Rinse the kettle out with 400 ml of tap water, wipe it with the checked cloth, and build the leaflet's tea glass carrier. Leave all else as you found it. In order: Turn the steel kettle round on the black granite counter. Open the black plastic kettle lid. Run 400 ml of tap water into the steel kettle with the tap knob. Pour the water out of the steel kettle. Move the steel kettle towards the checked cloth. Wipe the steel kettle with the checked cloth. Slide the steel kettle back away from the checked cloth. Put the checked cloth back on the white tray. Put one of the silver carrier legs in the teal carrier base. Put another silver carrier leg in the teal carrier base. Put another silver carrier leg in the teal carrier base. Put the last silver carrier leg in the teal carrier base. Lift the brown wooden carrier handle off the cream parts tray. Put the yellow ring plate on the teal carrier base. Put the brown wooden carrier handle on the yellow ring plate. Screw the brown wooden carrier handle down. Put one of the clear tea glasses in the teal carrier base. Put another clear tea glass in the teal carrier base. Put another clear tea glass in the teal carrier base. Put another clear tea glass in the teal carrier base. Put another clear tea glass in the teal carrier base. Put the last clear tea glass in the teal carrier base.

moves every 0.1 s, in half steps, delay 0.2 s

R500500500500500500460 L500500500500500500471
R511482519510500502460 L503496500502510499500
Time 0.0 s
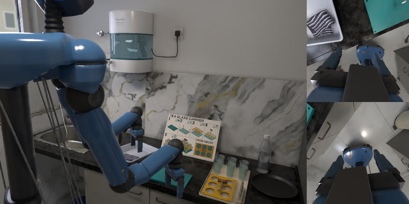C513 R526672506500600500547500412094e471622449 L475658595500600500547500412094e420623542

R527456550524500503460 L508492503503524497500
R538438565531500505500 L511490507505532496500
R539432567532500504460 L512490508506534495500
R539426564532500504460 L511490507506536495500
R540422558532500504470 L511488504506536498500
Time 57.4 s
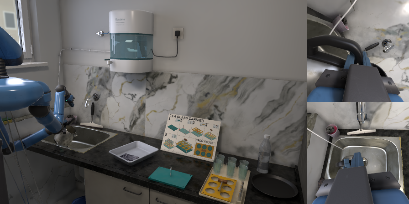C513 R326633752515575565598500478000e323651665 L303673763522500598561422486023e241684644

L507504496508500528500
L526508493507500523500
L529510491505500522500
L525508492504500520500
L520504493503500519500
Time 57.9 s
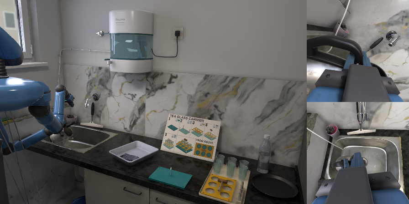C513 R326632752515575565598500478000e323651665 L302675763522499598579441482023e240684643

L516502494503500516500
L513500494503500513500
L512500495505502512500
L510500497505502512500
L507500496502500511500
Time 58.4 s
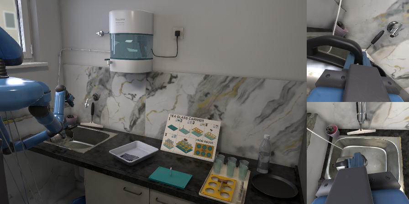C513 R326632752515575565598500478000e323651665 L307677762522500598586453481023e242684644

L505498496
L505496496502500506500
L505496496504500507500
L505498496502500509500
L506498498502500509500
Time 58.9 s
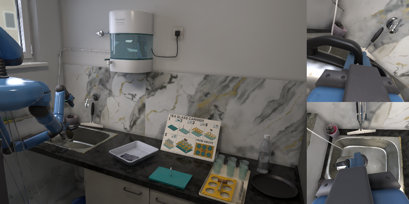C513 R326632752515575565598500478000e323651665 L309678762522499597588458479023e243684645

L506496498502500509500
L505496496
L505496496502500506500
L505496496504500507500
L505496496502500509500
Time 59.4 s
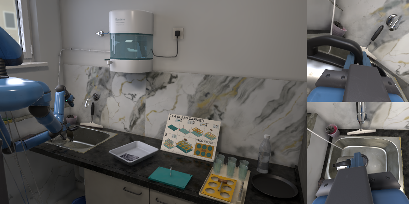C513 R326632752515575565598500478000e323651665 L311679761522500598590461479023e243684645

L505498496502500509500
L504496499
L504498499502500506500
L505498496502500509500
L505498496502500509500
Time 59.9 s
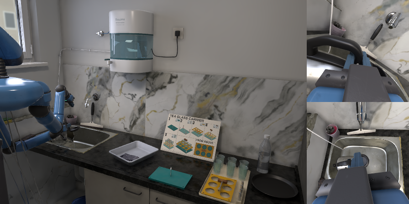C513 R326632752515575565598500478000e323651665 L312679761522499597591464479023e244683645

L505496496502500509500
L505496496
L505496496502500506500
L506496498504500507500
L506498498502500509500
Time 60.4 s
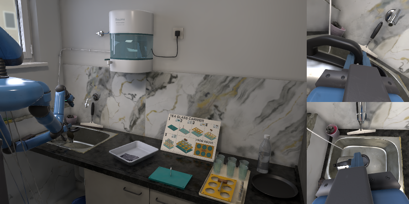C513 R326632752515575565598500478000e323651665 L313680761522500598592468479023e245683646

L505498496501500507500
L505498496502500509500
L505496496
L505496496502500509500
L506496498
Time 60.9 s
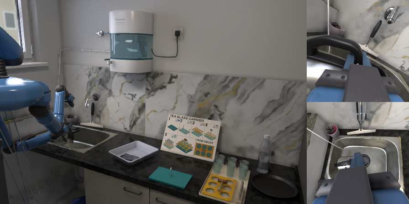C513 R326632752515575565598500478000e323651665 L315681760522499598593472479023e245683646

L503494497502500506500
L500494497
hold
hold
hold
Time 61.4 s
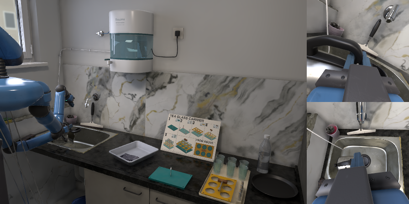C513 R326632752515575565598500478000e323651665 L315681760522499598594473478023e246683646

hold
L503496497501500507500
L506496498502500509500
L506494498504500507500
L505494496504500507500
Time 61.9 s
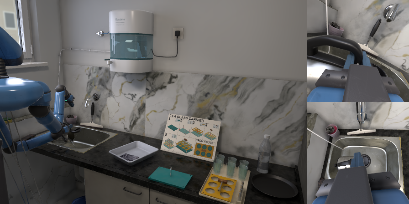C513 R326632752515575565598500478000e323651665 L316681760522500598594475479023e246683646

L505496496502500509500
L506496498
L506494498501500507500
L506496498502500509500
L505496496
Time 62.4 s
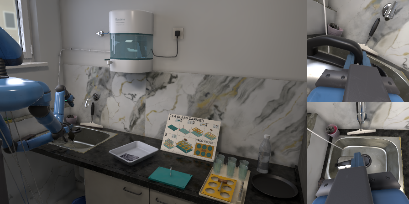C513 R326632752515575565598500478000e323651665 L317681760522499598595478478023e247683647

L505496496504502507500
L505494496502500509500
L503496497502500509500
L506494498502500509500
L506496498
